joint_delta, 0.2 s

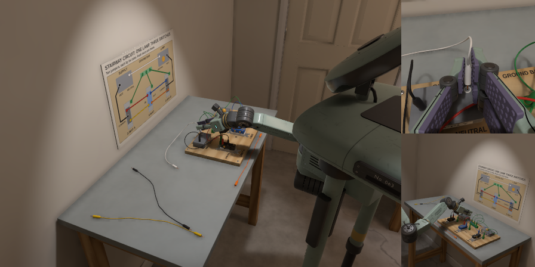R joints 69 73 -77 124 -132 56 36, 823 15 83, 83 31 -46, 35 -94 0, 7. Torso joints 619. Base. Camera -180 715 823, 69 -48 -54, -58 -81 -2

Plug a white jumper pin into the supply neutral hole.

R507500499508504504500493 B500500500
